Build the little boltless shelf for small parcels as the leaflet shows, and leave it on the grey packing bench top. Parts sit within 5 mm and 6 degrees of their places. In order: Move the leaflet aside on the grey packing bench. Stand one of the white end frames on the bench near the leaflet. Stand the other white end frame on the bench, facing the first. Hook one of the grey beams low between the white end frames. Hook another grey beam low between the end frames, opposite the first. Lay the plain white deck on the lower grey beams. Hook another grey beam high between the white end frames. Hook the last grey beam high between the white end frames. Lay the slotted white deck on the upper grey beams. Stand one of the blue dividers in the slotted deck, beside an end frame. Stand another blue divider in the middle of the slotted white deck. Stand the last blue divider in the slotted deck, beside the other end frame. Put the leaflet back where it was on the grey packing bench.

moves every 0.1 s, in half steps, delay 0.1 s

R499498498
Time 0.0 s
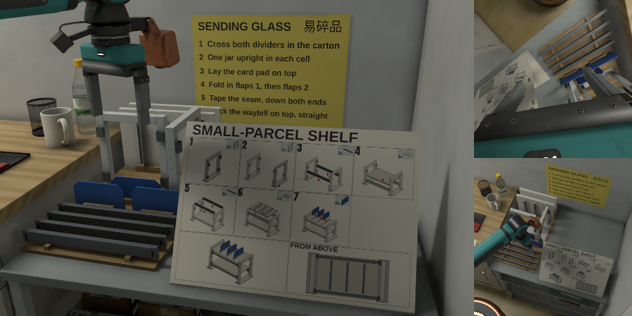C522 R442552439500600500417500556110

E499509
E497527
E495545
E495549
hold
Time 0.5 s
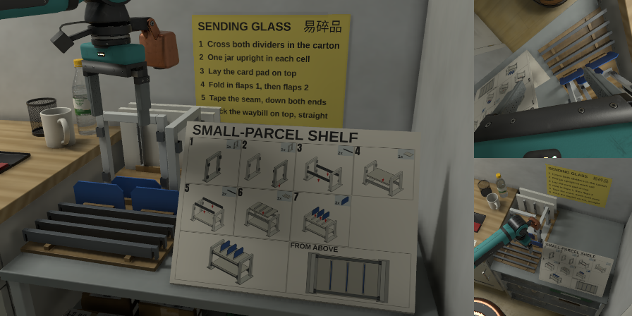C522 R443552439499600500417500556110

hold
hold
hold
hold
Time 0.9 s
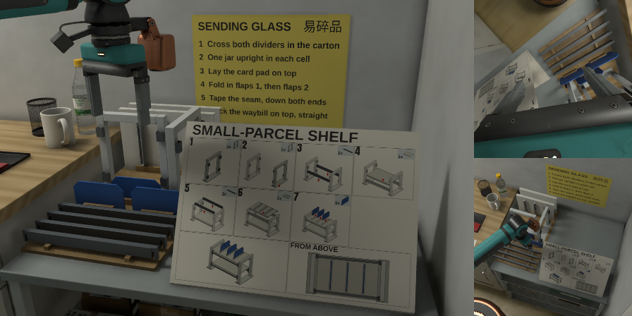C522 R443552439499600500417500556110

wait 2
B501498499
B507491497
B515479493
B525467488
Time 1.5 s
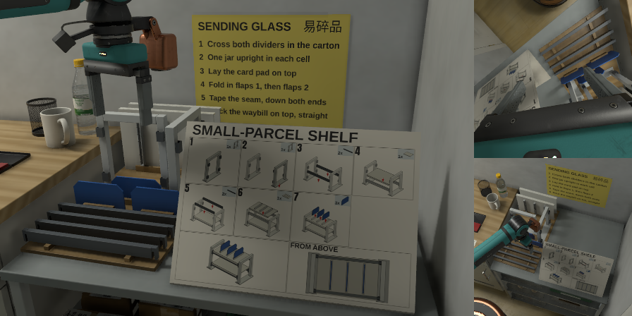C522 R445552439500600500418500557110

B531456484
B536450482
B538447481
B537449482
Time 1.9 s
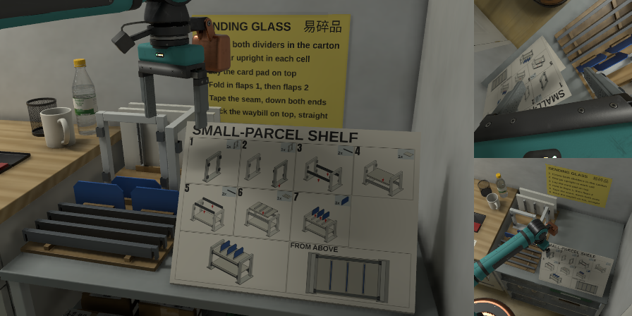C522 R476552434500600500421500561110

B534453483
B527462486
B520473490
B510486495
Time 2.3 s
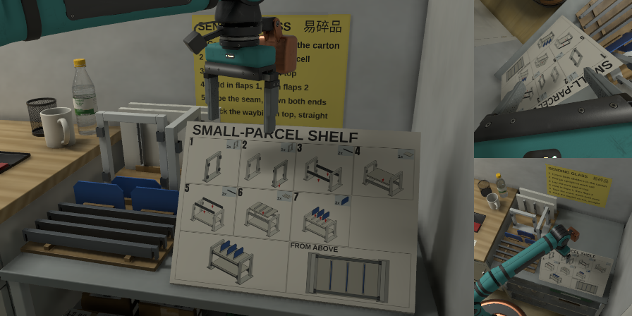C522 R498552429499600500423499564110

R493496501
hold
hold
hold
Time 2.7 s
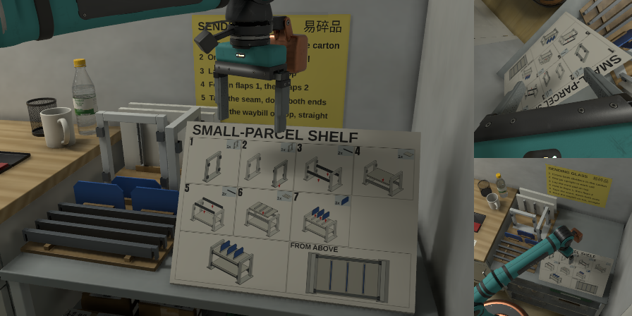C522 R500552428500600500423500564110

hold
hold
R508496506495510494460
R520492515493522488460
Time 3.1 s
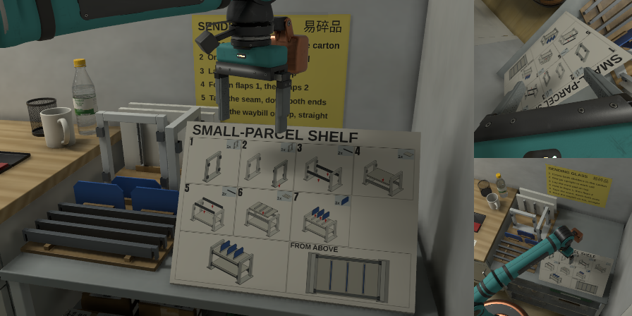C522 R501552428500600500423500564107

R533490527486534480460
R540488531483542475470
R543488533480546472500
R544486535481548470500
